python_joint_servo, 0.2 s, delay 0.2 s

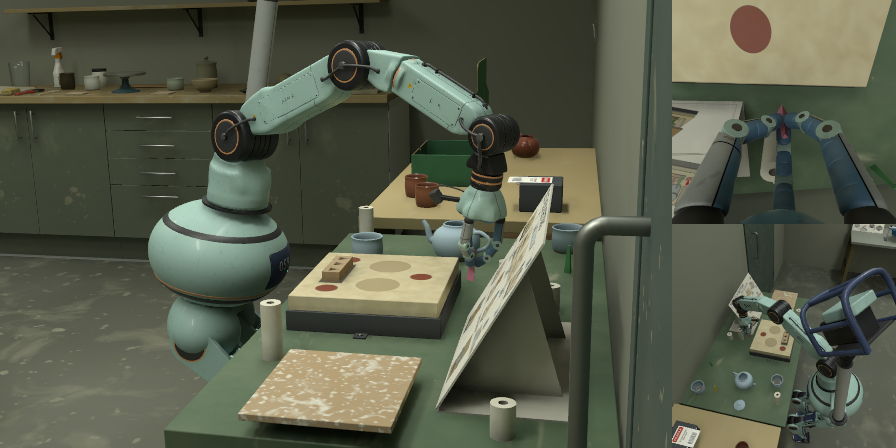R joints 27 49 58 5 74 -91, 517 -278 859, -15 8 -98, 47 88 0, 1, tips 0 -9 146, 7 4 146, -7 4 146. Torso joints 214. Base. Camera 681 -2031 1362, -24 94 -24, 97 24 -3
arm.servo_j([0.480, 0.851, 1.020, 0.089, 1.291, -1.594])
arm.gripper.move(0.001)
arm.move_thumb(0.000, -0.009, 0.146)
arm.move_index(0.007, 0.004, 0.146)
arm.move_middle(-0.007, 0.004, 0.146)
torso.move(0.214)
base.move(0.000, 0.000, 0.000)

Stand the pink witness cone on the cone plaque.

arm.servo_j([0.486, 0.829, 1.038, 0.094, 1.297, -1.575])
arm.gripper.move(0.000)
arm.move_thumb(0.000, -0.001, 0.142)
arm.move_index(-0.004, -0.002, 0.140)
arm.move_middle(0.003, -0.002, 0.140)
